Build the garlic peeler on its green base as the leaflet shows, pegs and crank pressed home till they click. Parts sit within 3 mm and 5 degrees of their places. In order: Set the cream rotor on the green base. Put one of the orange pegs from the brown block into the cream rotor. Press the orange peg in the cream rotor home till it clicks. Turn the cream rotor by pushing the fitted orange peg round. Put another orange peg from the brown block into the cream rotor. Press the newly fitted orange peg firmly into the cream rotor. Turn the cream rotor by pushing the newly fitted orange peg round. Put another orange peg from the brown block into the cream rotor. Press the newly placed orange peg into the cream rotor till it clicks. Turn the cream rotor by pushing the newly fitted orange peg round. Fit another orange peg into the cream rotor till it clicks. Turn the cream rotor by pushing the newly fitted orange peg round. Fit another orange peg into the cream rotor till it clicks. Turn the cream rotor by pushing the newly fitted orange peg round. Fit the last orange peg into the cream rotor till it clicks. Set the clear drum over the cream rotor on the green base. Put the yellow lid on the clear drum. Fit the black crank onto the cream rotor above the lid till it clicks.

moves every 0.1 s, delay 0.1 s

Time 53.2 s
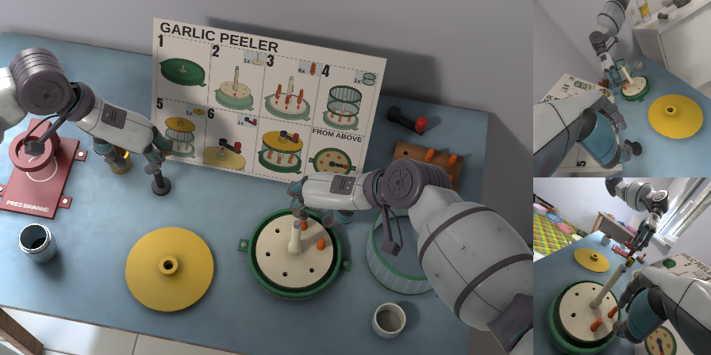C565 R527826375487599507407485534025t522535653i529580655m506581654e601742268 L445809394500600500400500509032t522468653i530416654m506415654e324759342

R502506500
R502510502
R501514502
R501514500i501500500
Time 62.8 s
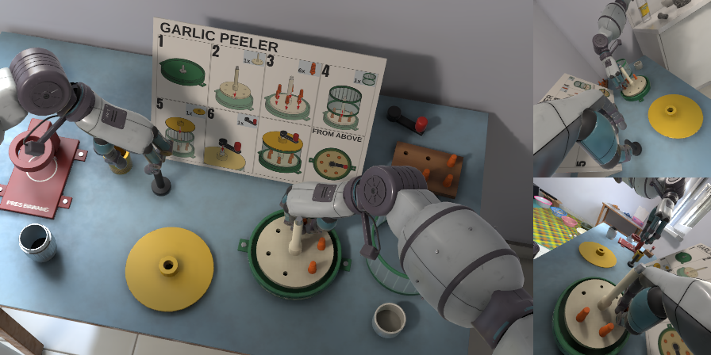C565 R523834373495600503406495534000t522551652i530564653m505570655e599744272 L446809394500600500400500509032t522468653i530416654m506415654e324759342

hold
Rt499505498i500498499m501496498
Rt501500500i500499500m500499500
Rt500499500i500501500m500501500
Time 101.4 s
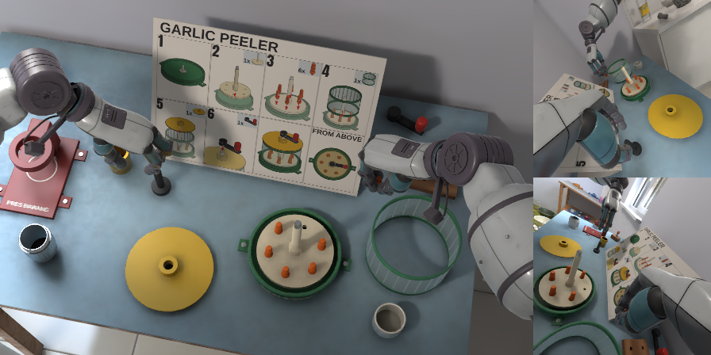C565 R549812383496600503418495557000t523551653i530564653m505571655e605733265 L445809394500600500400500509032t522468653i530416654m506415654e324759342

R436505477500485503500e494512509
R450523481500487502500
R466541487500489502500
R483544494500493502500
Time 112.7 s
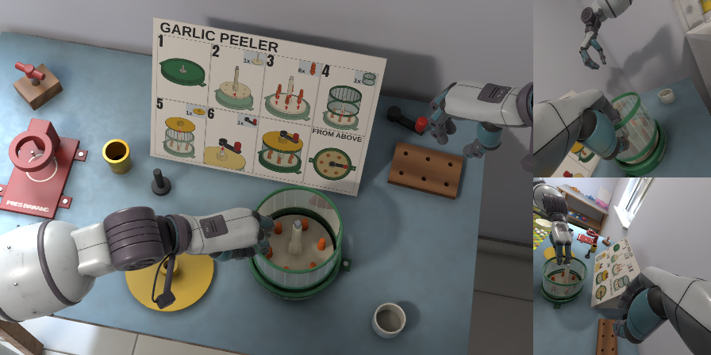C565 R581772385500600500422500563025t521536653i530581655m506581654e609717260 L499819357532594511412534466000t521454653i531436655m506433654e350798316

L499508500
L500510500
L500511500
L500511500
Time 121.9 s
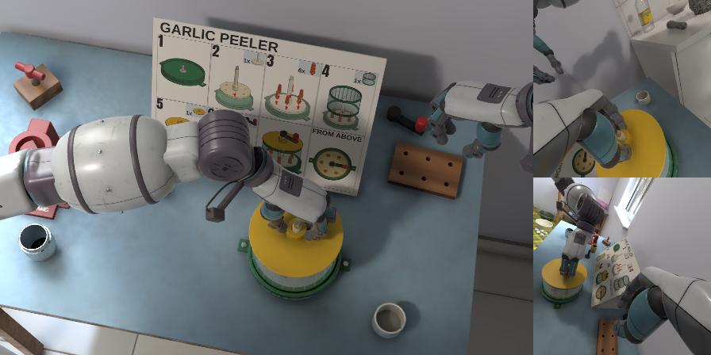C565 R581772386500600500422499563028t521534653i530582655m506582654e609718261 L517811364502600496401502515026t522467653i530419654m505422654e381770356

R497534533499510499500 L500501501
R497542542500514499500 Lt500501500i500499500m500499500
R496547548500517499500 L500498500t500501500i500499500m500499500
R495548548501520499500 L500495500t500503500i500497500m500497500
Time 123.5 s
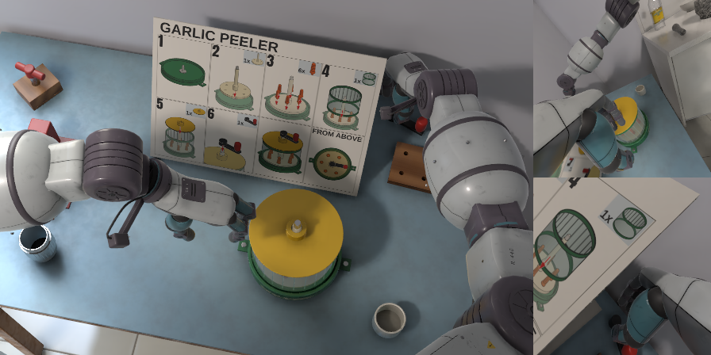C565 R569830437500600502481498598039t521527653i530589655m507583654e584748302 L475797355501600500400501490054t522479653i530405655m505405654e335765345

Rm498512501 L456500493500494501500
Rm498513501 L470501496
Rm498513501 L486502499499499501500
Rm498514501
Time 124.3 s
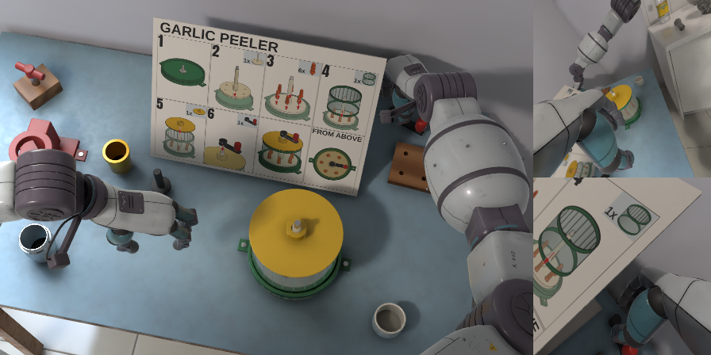C565 R568830437501600503480497598041t521527653i530589655m506588654e584748302 L458797352500600500401500483054t522479653i530405655m505405654e321761338

Rm497514501
Rm498514501 L501502504
Rm498514500 L501503505
Rm498514500
hold
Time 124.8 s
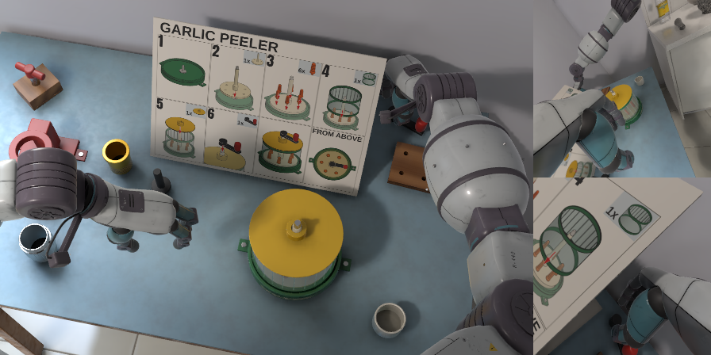C565 R568830437501600503480497598042t521527653i530589655m506589655e584748302 L458797353500600500401500483054t522479653i530405655m505405654e321761338

hold
R501502502501509501500m498514500
R501504498505517502500
R502509499507522502500
R503513503506522501500
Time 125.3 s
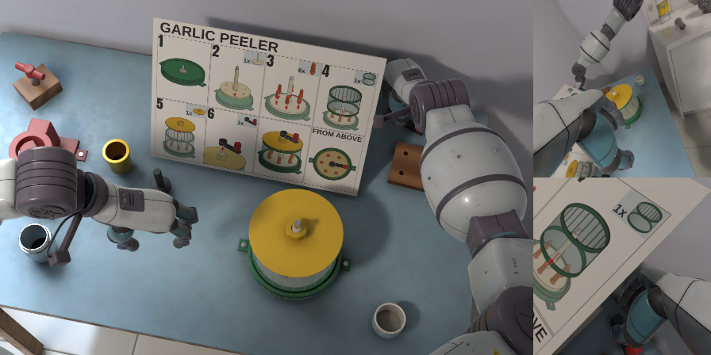C565 R568832436500600509493491599045t521527653i530589655m506596655e586750296 L458797353500600500401500483054t522479653i530405655m505405654e321761338

R502519505504515501500m498504500
R502520505m498501500
R503518504m499499500
R502514503498501500500m500498500
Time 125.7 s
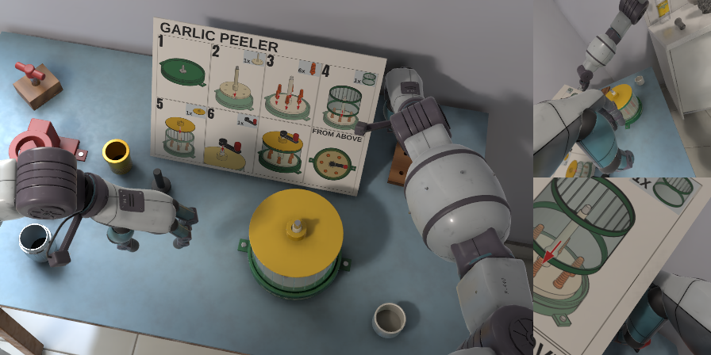C565 R568838437502599516510484598046t521527653i530589655m504597655e583756295 L458797353500600500401500483054t522479653i530405655m505405654e321761338

R501509502m500498500
Rm501498500
Rm501498500 L500500501
Rm501498500
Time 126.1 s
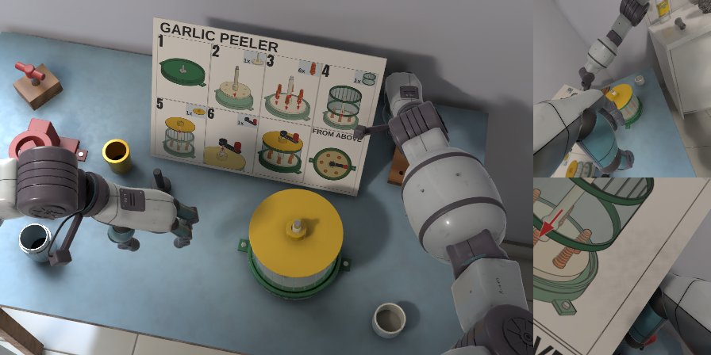C565 R569841438502599515511485598044t521527653i530589655m505593655e582757295 L459797353500600500401500483054t522479653i530405655m505405654e321761338

Rm501498500
R500502501496500500500t501502500i500497500m501497500
R501503501491500501500t501504500i500495500m500495500e496489517
R500503501490500501500i500495500m500495500
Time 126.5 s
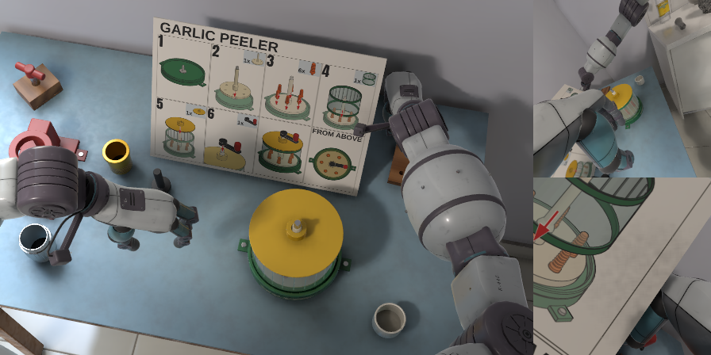C565 R568841438501599511511488599040t521528653i530587655m506590655e582755298 L459797353500600500401500483054t522479653i530405655m505405654e321761338

R500502501493500501500t500503500i500495500m500495500
Rt500503500i500495500m500495500
R501500500t500503500i500495500m500495500
Rt500504500i500495500m500495500
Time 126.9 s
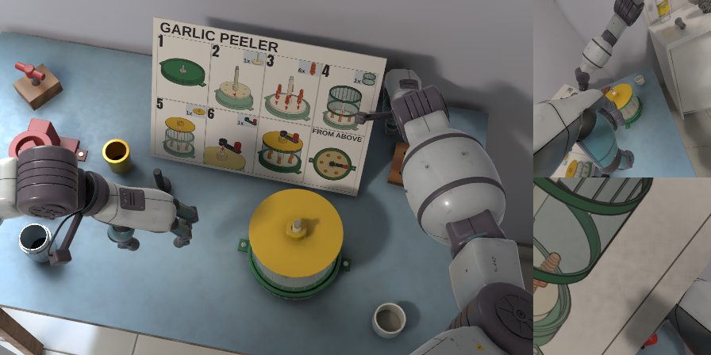C565 R568842437500600503511497599030t521531653i530581655m506583655e581754301 L458797353500600500401500483054t522479653i530405655m505405654e321761338

Rt500504500i500495500m500495500
Rt500504500i500495500m500495500
Rt500504500i500495500m500495500
R500499500t500501500i500499500m500499500
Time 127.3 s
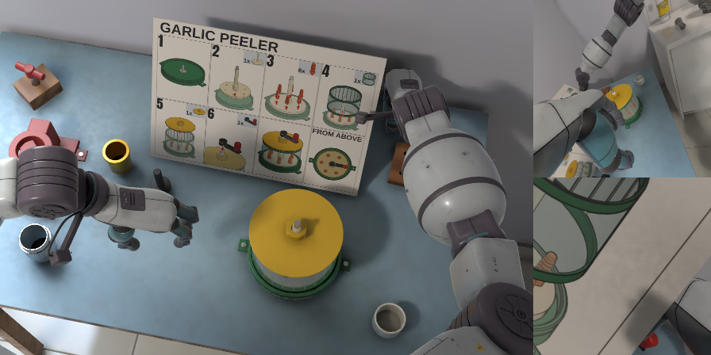C565 R569842437500600503511497599021t521535653i530575655m506577655e581754301 L459797353500600500401500483054t522479653i530405655m505405654e321761338

R500498499t501509498i500495498m500498498
R500492498t502518495i500490496m500495497
R500481496500499500500t502523493i499486495m500492497
R501466494501498500500i499487495
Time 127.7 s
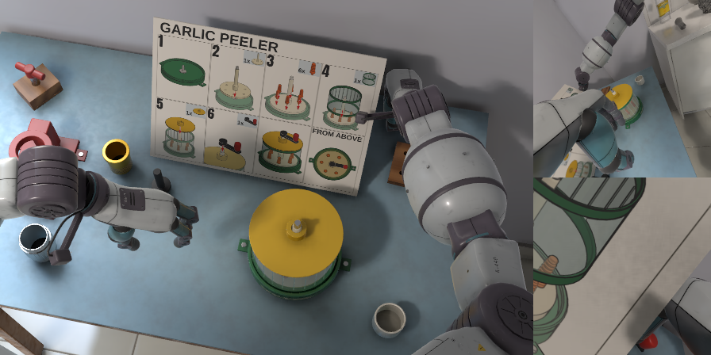C565 R569840437500600503511497599017t522537653i530573654m505577654e582752300 L459797353500600500401500483054t522479653i530405655m505405654e321761338

R504451491500496500500t501515496i499490497m501493498
R504447485500494500500t501517495i500489496
R504450477500492500500t502519494i500487496m501492497e527471477
R504464463499491501500t502522493i500486495m501491496
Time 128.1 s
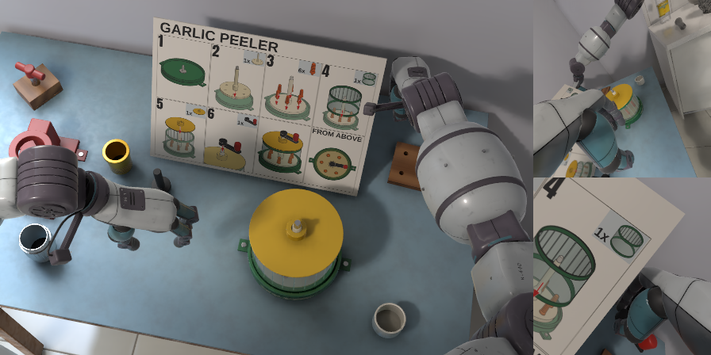C565 R570821432501600504505496600017t521538653i530573654m506576655e591743292 L459797353500600500401500483054t522479653i530405655m505405654e321761338

R508476449499491501500i499486495
R510484440499490501500
R511488436499489501500
R507487436499489501500
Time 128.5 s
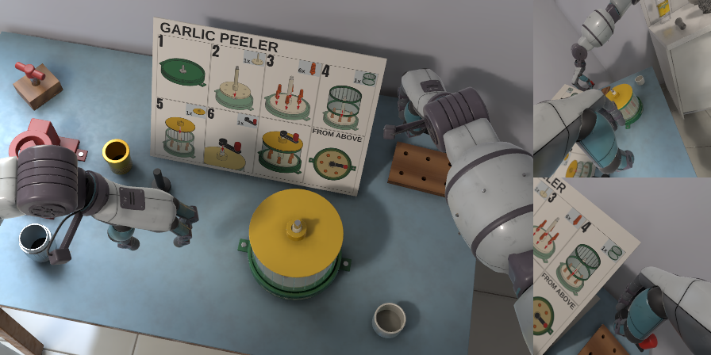C565 R572812412501600504492496600016t521538653i530573654m506576654e603734273 L459797353500600500401500483054t522479653i530405655m505405654e321761338

R502487435499489501500
R492486438499488501500
R480486441499488501500
R467486448499488502500
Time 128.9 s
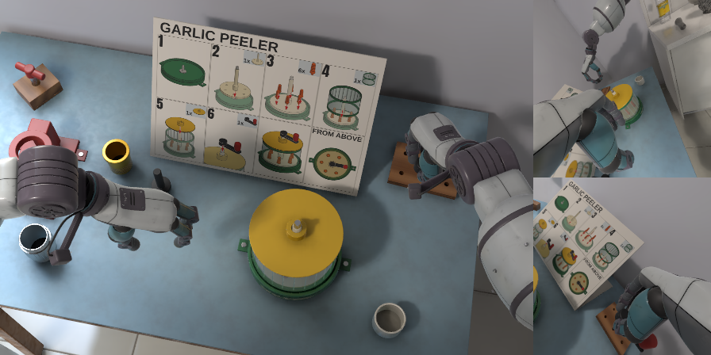C565 R571806387500600504476496597016t521538653i530573654m506576654e609722252 L459797353500600500401500483054t522479653i530405655m505405654e321761338

R455486457499489502500
R446487468498489501500e502489492
R440487477498489501500e500497503
R438488483499490501500e499504509
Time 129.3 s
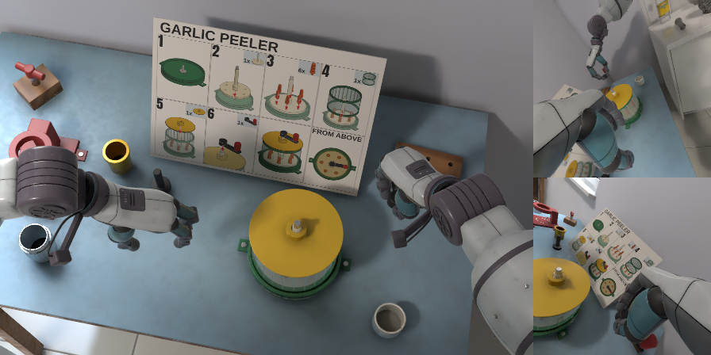C565 R553801371500600504462496592016t521538653i530573654m506576654e610716246 L459797353500600500401500483054t522479653i530405655m505405654e321761338

R436489485499491501500e498510513
R437489486499492501500e497513517
R438488488500492501500
R451495489500494500500
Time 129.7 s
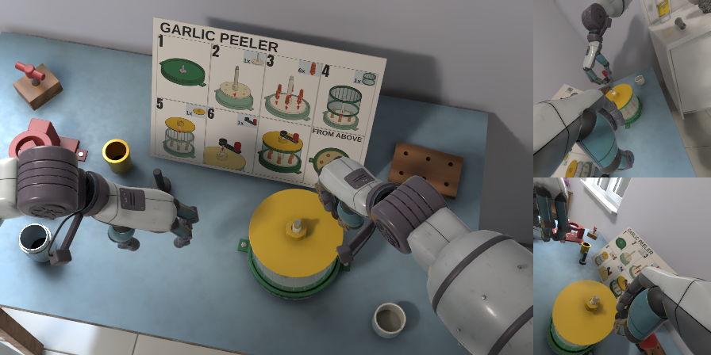C565 R528796365499600503451496587016t521538653i530573654m506576654e609721252 L459797353500600500401500483054t522479653i530405655m505405654e321761338

R469507493499496500500
R487511497
R497509499
R500502500
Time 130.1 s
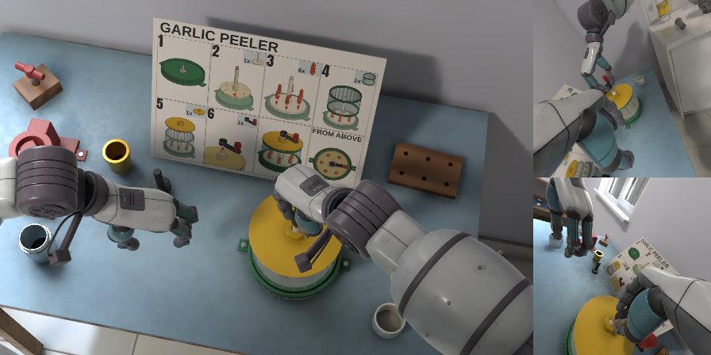C565 R517798363499600503447497585016t521538653i530573654m506576654e608725256 L458797353500600500401500483054t522479653i530405655m505405654e321762338

hold
hold
R498501499503500497500t502525492i499484494m501490496
R497503499505499495500t503531489i499480492m501488495
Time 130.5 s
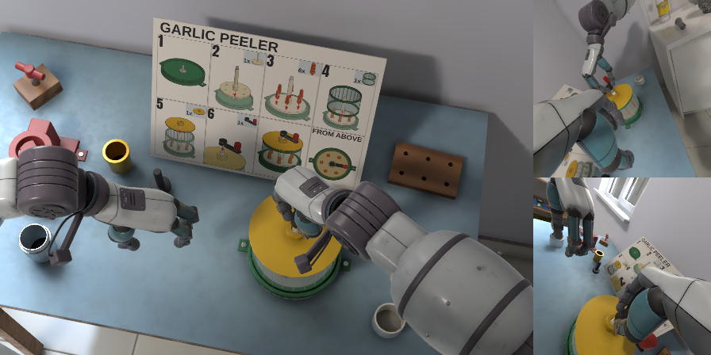C565 R517798363499600503447497585016t521538653i530573654m506576654e608725256 L459797353500600500401500483054t522479653i530405655m505405654e321761338

R497506499504499496500t503532488
R499508499i499480492
R500510499m500487494
R500511500
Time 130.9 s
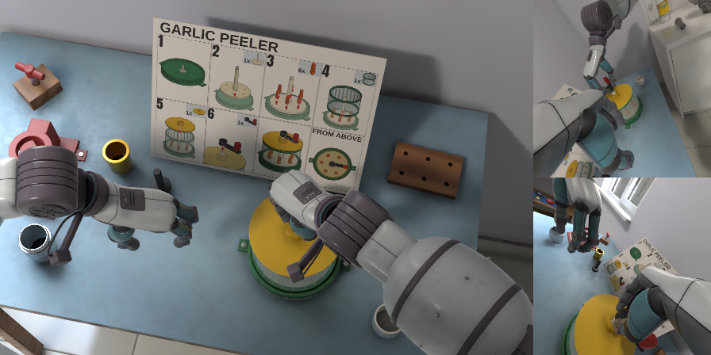C565 R516801362503600507446496584016t521538653i530573654m506576655e608727256 L459797353500600500401500483054t522479653i530405655m505405654e321762338

R500511500
R500511500
R500512500
R501515500
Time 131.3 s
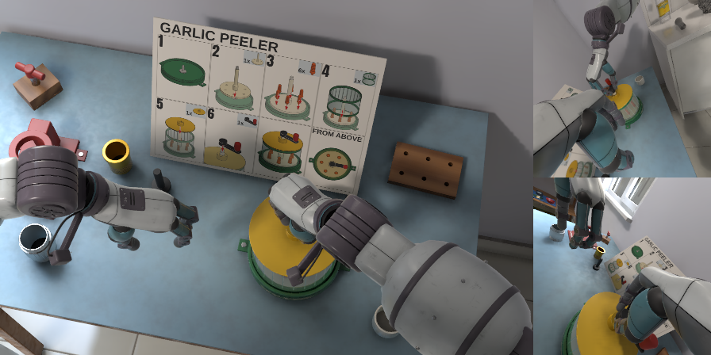C565 R516803362503600508446495584015t521539652i529573654m504576654e607728256 L458797353500600500401500483054t522479653i530405655m505405654e321761338

R501515500i500479491m502489496
hold
hold
hold
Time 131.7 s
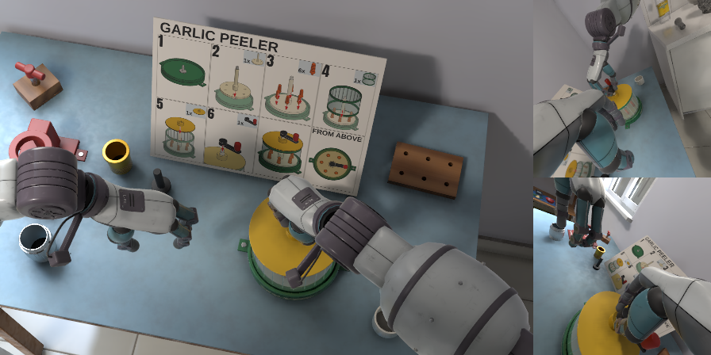C565 R516805363503600508446495584014t521539653i531571654m505575654e607729256 L458797353500600500401500483054t522479653i530405655m505405654e321762338

R501506499t504530488i498482492
R501503499500502500500t503528490i498483494m501490497
R501502500500510500500t503526491i498485494m501491497
R500503501499518500500t503525492
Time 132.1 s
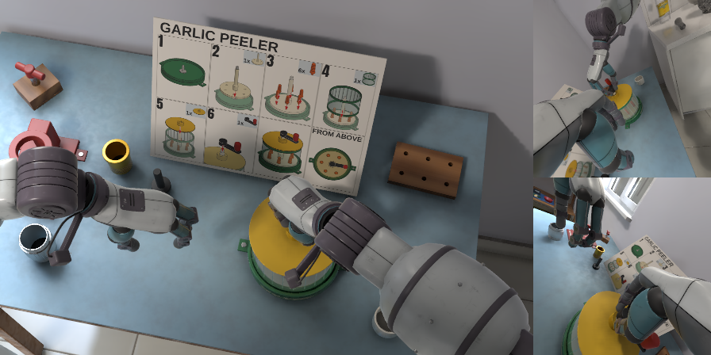C565 R516804362503600508451495587015t521538653i530572654m505576654e607729256 L459797353500600500401500483054t522479653i530405655m505405654e321762338

R499503501499523500500t503524492i499486494
R499503500500523499500t503523493m501491497e495514507
R500503500500515499500i500487495m501492497
Rt504523493
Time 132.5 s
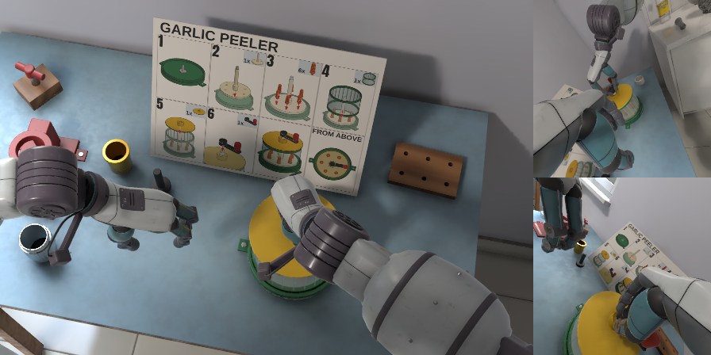C565 R516804363505600507476495597015t520538653i530571654m505576654e606734258 L458797353500600500401500483054t522479653i530405655m505405654e321761338

hold
hold
R499502500500504500500
R499501501500508500500
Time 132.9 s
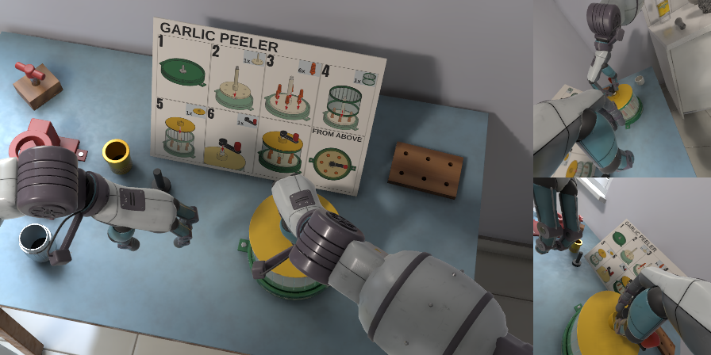C565 R516804363506600507478495597015t521538653i531571654m505576654e605734258 L459797353500600500401500483054t522479653i530405655m505405654e321761338

hold
hold
hold
hold
R501501501499499500500
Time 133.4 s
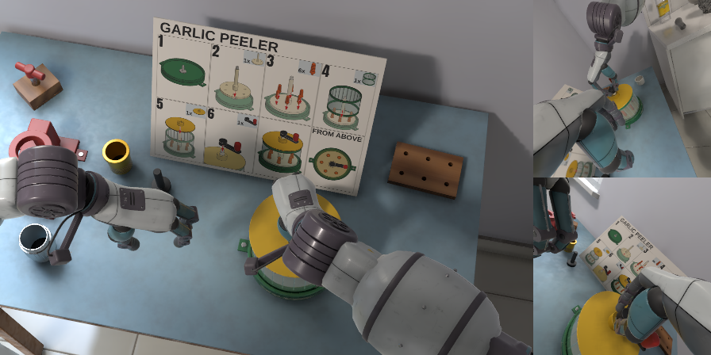C565 R516804363506600506484495599015t521538653i531571654m505576654e605736259 L459797353500600500401500483054t522479653i530405655m505405654e321761338

R502501501499497500500
R502501501
hold
hold
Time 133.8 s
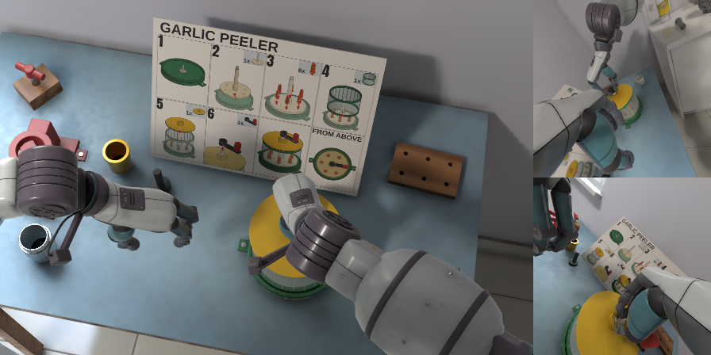C565 R516804363506600506481496598015t521538653i531571654m505576654e605735259 L459797353500600500401500483054t522479653i530405655m505405654e321761338

R501501500500498500500
R500501500500497500500
hold
hold
hold
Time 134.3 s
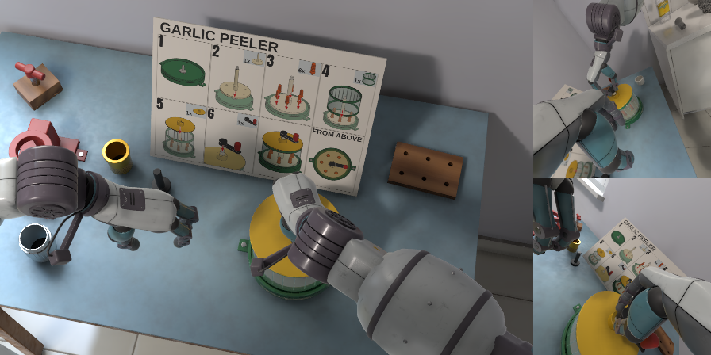C565 R517804363506600506478495598015t521538653i531571654m505576654e605735259 L459797353500600500401500483054t522479653i530405655m505405654e321761338

R500499500t501511497i499494498m501496499
R500498500t501500500i500499500m500499500
R500497500t500499500i500501500m500501500
R500496500
R500487500t500500499i500501500m500501500
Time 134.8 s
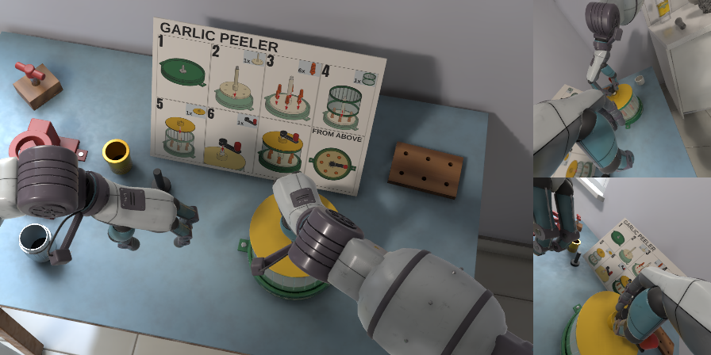C565 R517803363506600506478496598020t522535653i531573654m505577655e605734259 L459797353500600500401500483054t522479653i530405655m505405654e321761338

R500477500m500501500
R501464501t500496500i500505500m500505500
R505459502t500492501i499512500m500509500
R523464509t500490501i499514500m501511500
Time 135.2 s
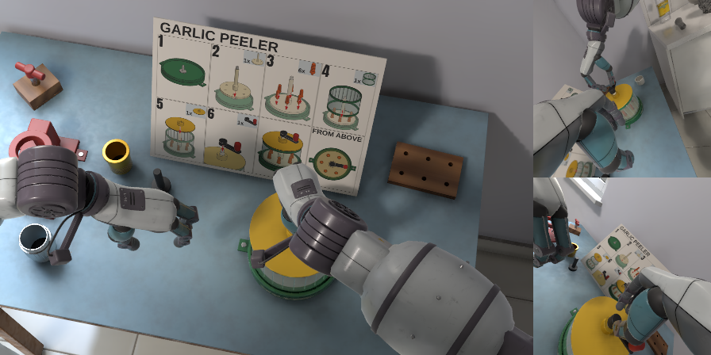C565 R517791364506600506478495598029t522532653i531579654m505582655e607729258 L459797353500600500401500483054t522479653i530405655m505405654e321761338

R541475516t500490500i499514500m501511500
R552483520t500490500i499512500m501511500
R551487519500500501500t500489500i500512500m500511500
R541490515t500489500i500511500m500510500
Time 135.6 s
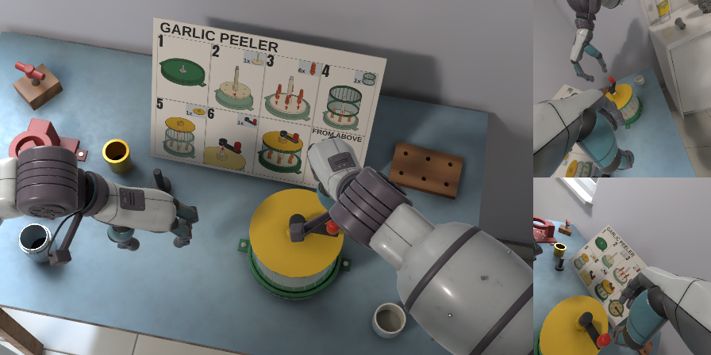C565 R535783370506600506478496597057t521519653i530596654m506597655e610720252 L459797353500600500401500483054t522479653i530405655m505405654e321761338

R528493510t500493500
R513496505t500497500
hold
hold
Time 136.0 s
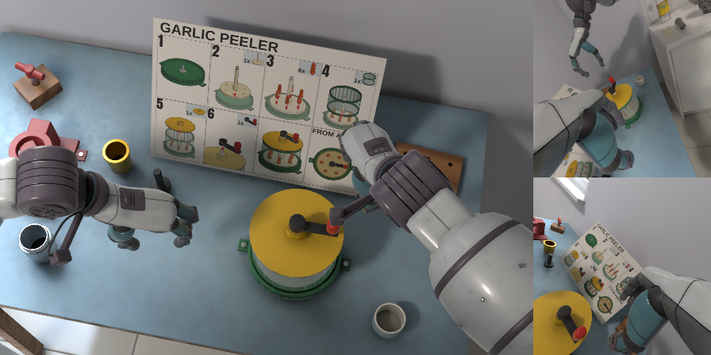C565 R542781373505600506478495597070t521512653i530603654m506603655e610717250 L459797353500600500401500483054t522479653i530405655m505405654e321761338

R500501500
hold
hold
hold
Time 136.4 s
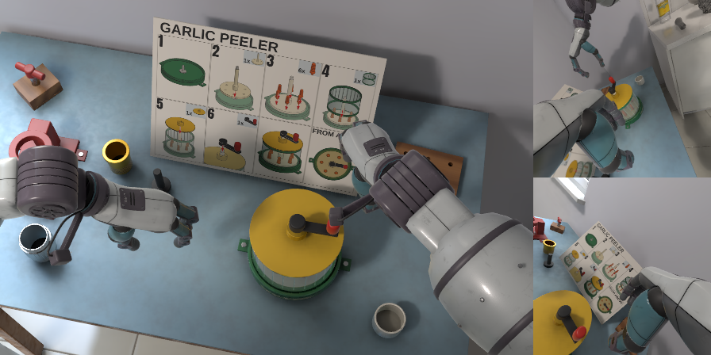C565 R542781373505600506478495598070t521512653i530603654m506603655e610717250 L459797353500600500401500483054t522479653i530405655m505405654e321761338

hold
hold
hold
hold
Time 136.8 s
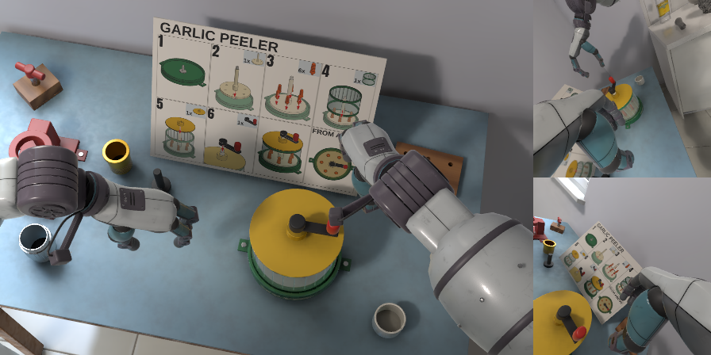C565 R542781373506600506478495598070t521512653i530603654m506603655e610717250 L459797353500600500401500483054t522479653i530405655m505405654e321761338

done
